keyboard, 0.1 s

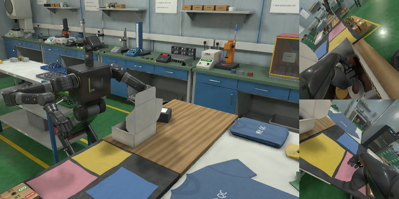R -463 683 1213, 7 100 -6, 79 -9 -61, 58, tips 15 10 124, 21 83 126, 4 83 125, -13 84 121, -27 86 109. L -120 797 1489, 1 100 0, 60 0 80, 33, tips 15 -22 124, 24 -69 126, 6 -69 125, -11 -43 56, -22 -42 51. Base. Camera 1659, 0 36 93, 100 -1 0

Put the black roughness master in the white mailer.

L> x14 thumb -1 8 2 index 0 -5 1 middle 0 -4 1
